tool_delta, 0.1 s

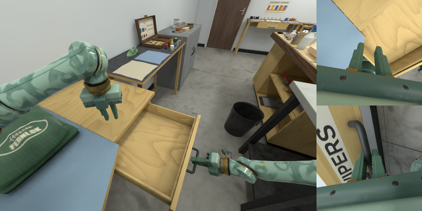R 178 596 237, -78 51 36, 46 86 -21, 12. L -176 326 292, 0 100 0, 98 0 21, 22. Base. Head -3 43. Camera 1298, 0 68 73, 100 0 0

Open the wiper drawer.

R500504493500500500488 L500500500 B500500500 E499500
